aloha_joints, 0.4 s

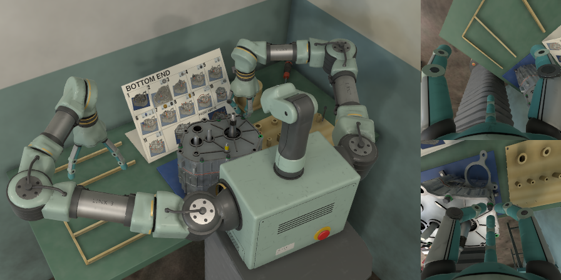R joints 101 33 -99 96 -115 105 -26, 519 -162 211, 0 -2 -100, -57 -82 2, 18, tips 0 -18 146, 14 8 146, -15 8 146. L joints 117 67 -97 111 -120 128 -11, 409 369 312, 0 0 -100, 98 -19 0, 142, tips 0 82 146, 71 -41 147, -71 -41 147. Torso joints 353. Base. Camera -555 472 1295, 64 -30 -70, -42 -91 0
[2.035, 1.170, -1.689, 1.946, -2.087, 2.234, -0.195, 1.00, 0.000, 0.082, 0.146, 0.071, -0.041, 0.147, -0.071, -0.041, 0.147, 1.757, 0.575, -1.726, 1.676, -2.009, 1.835, -0.453, 0.13, 0.000, -0.018, 0.146, 0.014, 0.008, 0.146, -0.015, 0.008, 0.146, 0.353, 0.000, 0.000, 0.000]

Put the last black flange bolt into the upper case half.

[2.035, 1.170, -1.689, 1.946, -2.087, 2.234, -0.195, 1.00, 0.000, 0.082, 0.147, 0.071, -0.041, 0.147, -0.071, -0.041, 0.147, 1.767, 0.582, -1.715, 1.681, -1.998, 1.836, -0.454, 0.13, 0.000, -0.017, 0.146, 0.015, 0.009, 0.147, -0.015, 0.008, 0.146, 0.353, 0.000, 0.000, 0.000]
